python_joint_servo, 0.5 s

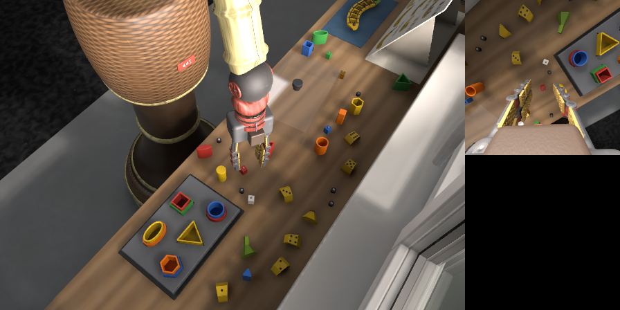R joints 8 26 45 92 -4 16 19, 527 -70 880, 3 -2 -100, -38 -92 1, 50. Torso joints 372. Base. Camera 859 -409 1684, -39 34 -85, 68 74 -2
arm.servo_j([0.132, 0.450, 0.779, 1.602, -0.067, 0.277, 0.324])
arm.gripper.move(0.050)
torso.move(0.372)
base.move(0.000, 0.000, 0.000)

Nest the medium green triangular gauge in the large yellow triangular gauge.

arm.servo_j([-0.082, 0.462, 0.761, 1.583, -0.022, 0.288, 0.104])
